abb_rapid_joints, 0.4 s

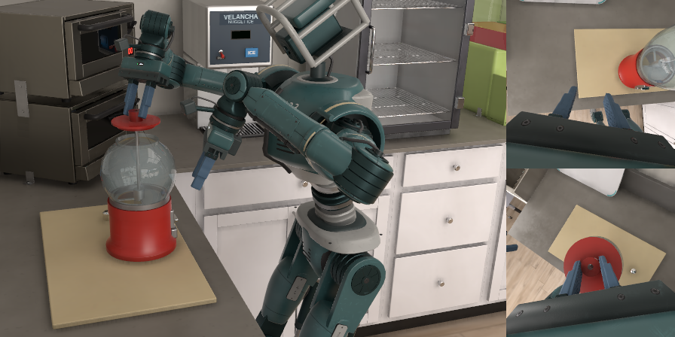R joints 101 18 -62 89 -92 98 28, 482 4 1267, 32 32 -89, 70 -71 -1, 32. L joints 108 71 -76 127 -83 92 42, 397 258 1190, 41 -11 -91, -26 -97 0, 50. Torso joints 449. Base. Camera 692 1490 1672, -30 -89 -34, -95 31 2
T_ROB_R: MoveAbsJ [101.4,17.7,-61.6,89.1,-91.8,98.2,28.1], vmax, fine, tool0;
T_ROB_R: g_MoveTo 31.5;
T_ROB_L: MoveAbsJ [108.2,71.0,-76.2,127.1,-83.2,92.4,42.4], vmax, fine, tool0;
T_ROB_L: g_MoveTo 49.9;
Set_torso [448.8];
Set_base [0.0,0.0,0.0];

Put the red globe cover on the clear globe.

T_ROB_R: MoveAbsJ [100.4,18.3,-62.0,90.6,-92.3,97.4,28.7], vmax, fine, tool0;
T_ROB_R: g_MoveTo 0.0;
